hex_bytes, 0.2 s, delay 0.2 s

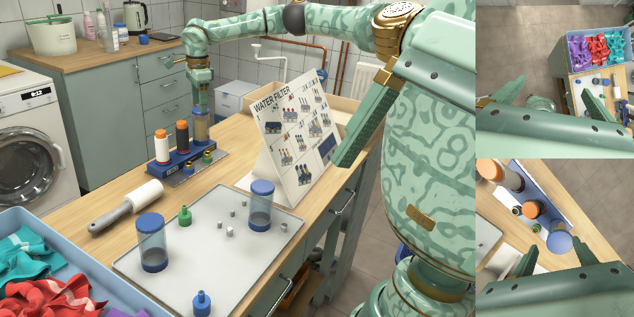R -108 420 1040, 1 100 2, -40 -1 92, 66. L 129 155 211, -41 91 -11, -52 -13 85, 110. Base. Camera 598, 1 51 86, 100 -3 0

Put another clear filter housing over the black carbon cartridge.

94E6578157FC7EC6265C4800800800800800800000800800800
